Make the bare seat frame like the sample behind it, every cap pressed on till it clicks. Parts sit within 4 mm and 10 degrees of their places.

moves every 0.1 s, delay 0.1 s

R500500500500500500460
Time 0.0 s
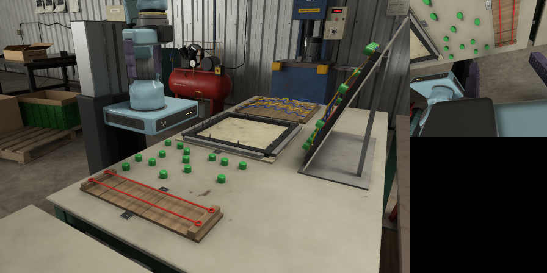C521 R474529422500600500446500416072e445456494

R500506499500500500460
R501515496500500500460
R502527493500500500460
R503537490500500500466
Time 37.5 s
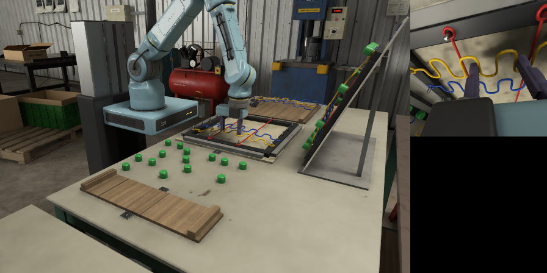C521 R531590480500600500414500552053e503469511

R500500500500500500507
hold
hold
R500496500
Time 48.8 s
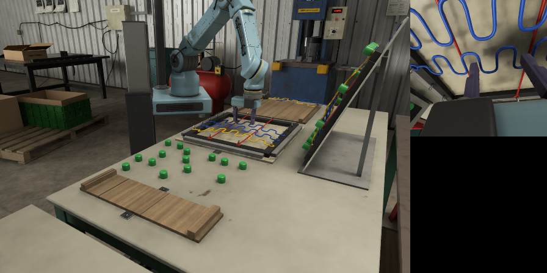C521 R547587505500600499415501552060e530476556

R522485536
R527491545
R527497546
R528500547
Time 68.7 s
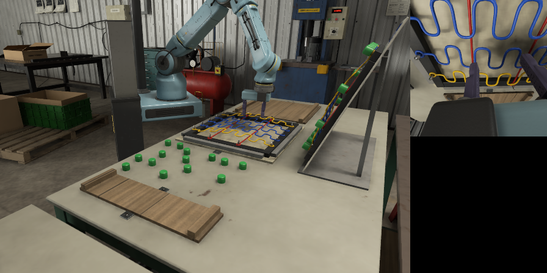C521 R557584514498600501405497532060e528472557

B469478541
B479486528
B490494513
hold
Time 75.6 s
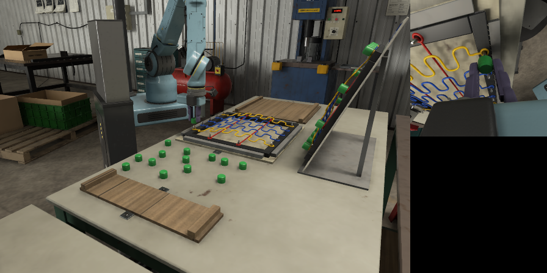C521 R495586503500600500415500553021e491459534

hold
R500502500
R500504500
R499505500
R499505500
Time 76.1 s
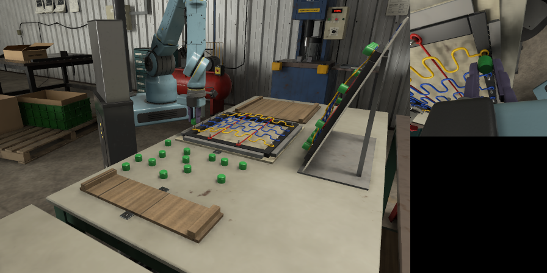C521 R495587503500600500415500553021e491460533

R500506500
R500506500
R500506500
R500505501
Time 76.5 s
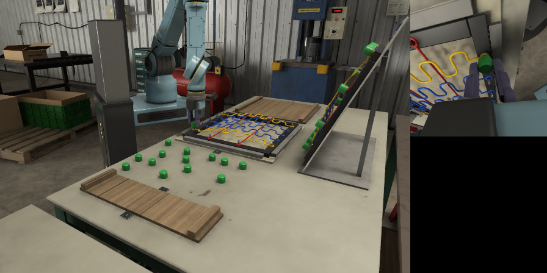C521 R495589503500600500415500553021e491461530

R500506500
R500506500
R500505500
R500506500
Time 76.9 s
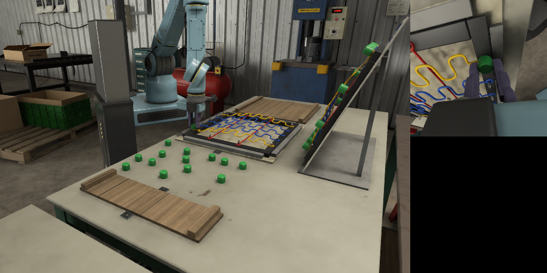C521 R495592503500600500415500553021e491463528

R500507500
R500505500
R500502501
R500500500
R500498500
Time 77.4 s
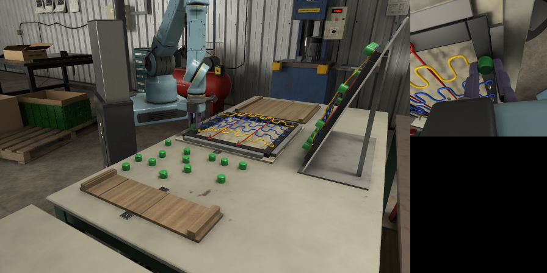C521 R495592503500600500415500553021e492463528

R500497500
hold
hold
R500500500
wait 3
R500499500500500500511
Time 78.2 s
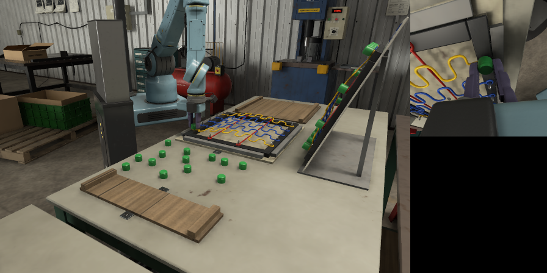C521 R495592503500600500415500553021e491463528

hold
hold
hold
hold
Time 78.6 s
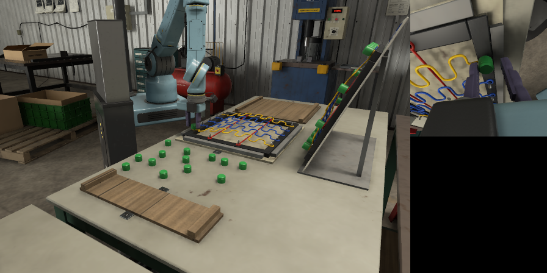C521 R495592503500600500415500553032e491463528

R499494499
R499484497
R491481487
R478486473
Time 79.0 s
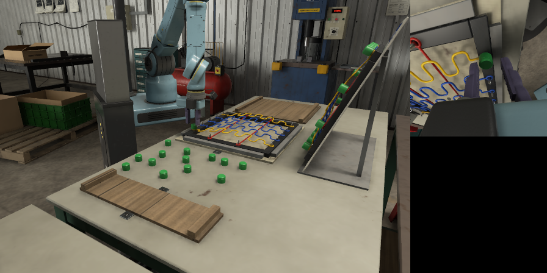C521 R494587502500600500415500553032e491461531

R469493462
R466498461
R469503464
R474507470
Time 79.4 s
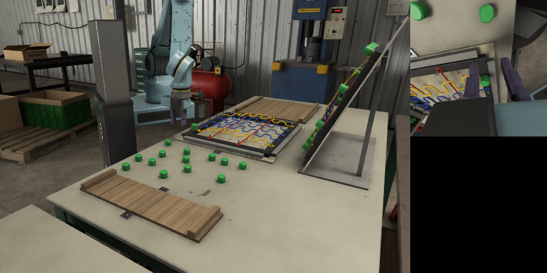C521 R481585487500600500415500553032e483461526

R481510478
R489512488
R497509496
R500504499
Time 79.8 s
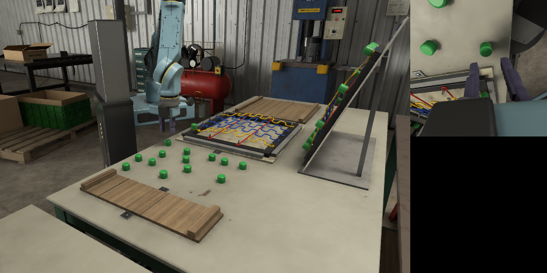C521 R473589479500600500415500553032e478466517

hold
hold
R500507500
R500514500
R499517499
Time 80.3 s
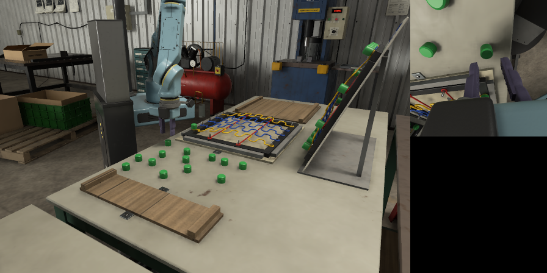C521 R474591479500600500415500553032e478467516

R499516500
R499512501499501500500
R499508501
R500504501500500500500
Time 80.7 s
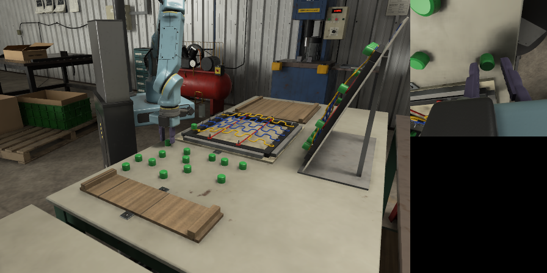C521 R473597479500600499416500554032e478472511

hold
R500500500
hold
hold
hold
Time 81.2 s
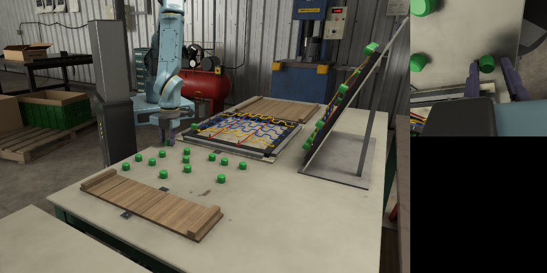C521 R473598479500600499416500554032e477472510

R499500499
hold
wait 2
R500500500500500500468
hold
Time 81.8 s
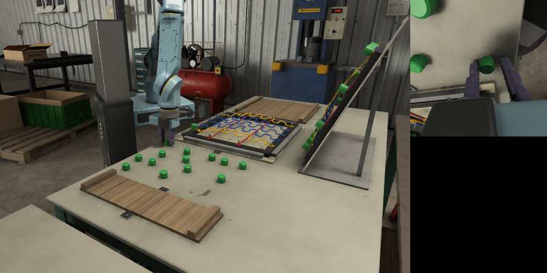C521 R473598479500600499416500554032e477472510

hold
hold
hold
hold
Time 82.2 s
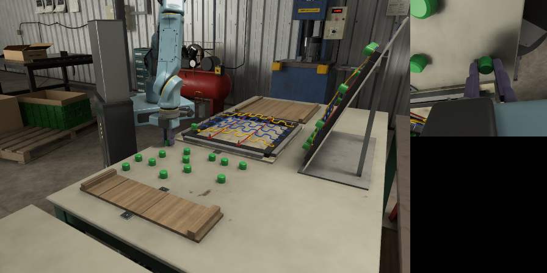C521 R473598479500600499416500554021e477472510

R500495500
R500486500
R504475505
R510466512
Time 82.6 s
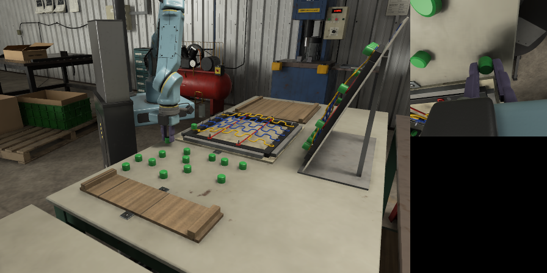C521 R473594479500600499416500554021e477470512

R517469522
R524481531
R528492537
R530497539
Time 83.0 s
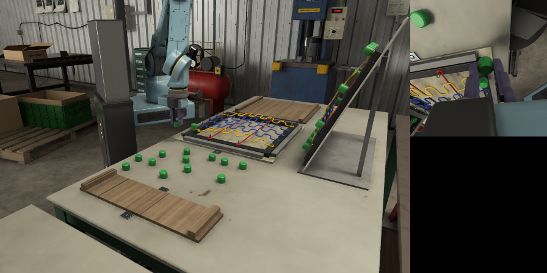C521 R482583490500600499416500554021e482461526

R530499538
R530501538
R527501536
R523502532
